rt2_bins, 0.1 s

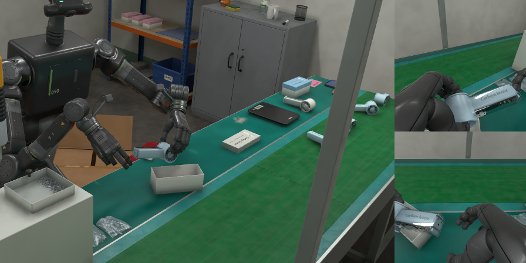R 527 -98 138, 13 55 -83, 95 -32 -6, 53, tips 15 13 124, 24 81 126, 6 81 125, -10 40 66, -21 39 59. L 580 59 153, -3 -63 -78, -96 24 -15, 49, tips 8 -15 124, 19 -79 125, 4 -80 126, -12 -81 122, -27 -74 109. Camera 1546 -1152 965, -51 74 -43, 79 61 10

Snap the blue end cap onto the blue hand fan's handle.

0 126 131 131 126 128 131 113 128 128 128 128 128 128 128 128 128 128 128 128 128 128 128 129 132 130 115 127 130 164 128 128 128 128 128 128 128 128 128 128 128 128 128 128 128
